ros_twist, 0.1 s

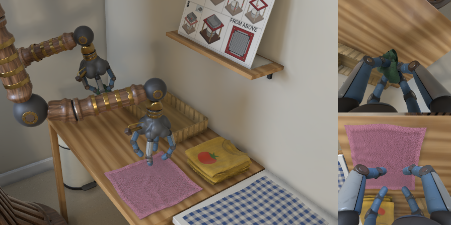R 572 -378 109, 0 0 -100, 63 78 0, 69, tips 0 -44 179, 44 0 179, 0 44 179, -44 0 179. L 533 53 184, 24 4 -97, -96 16 -23, 21, tips 0 12 178, 27 0 175, 1 -28 176, -13 -5 179. Base. Camera 16 -1390 998, 45 73 -52, 87 -50 5

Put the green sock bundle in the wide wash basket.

right_twist: {linear: {x: 0.000, y: 0.000, z: 0.000}, angular: {x: 0.00, y: 0.00, z: 0.00}}
right_gripper: {position: 0.069}
right_thumb: {thumb_x: 0.000, thumb_y: 0.000, thumb_z: 0.000}
right_index: {index_x: 0.000, index_y: 0.000, index_z: 0.000}
right_middle: {middle_x: 0.000, middle_y: 0.000, middle_z: 0.000}
right_ring: {ring_x: 0.000, ring_y: 0.000, ring_z: 0.000}
left_twist: {linear: {x: 0.000, y: 0.000, z: 0.000}, angular: {x: 0.00, y: 0.00, z: 0.00}}
left_gripper: {position: 0.005}
left_thumb: {thumb_x: 0.000, thumb_y: 0.000, thumb_z: 0.000}
left_index: {index_x: 0.000, index_y: 0.000, index_z: 0.000}
left_middle: {middle_x: 0.000, middle_y: 0.000, middle_z: 0.000}
left_ring: {ring_x: 0.000, ring_y: 0.000, ring_z: 0.000}
cmd_vel: {linear: {x: 0.016, y: -0.040}, angular: {z: 0.00}}
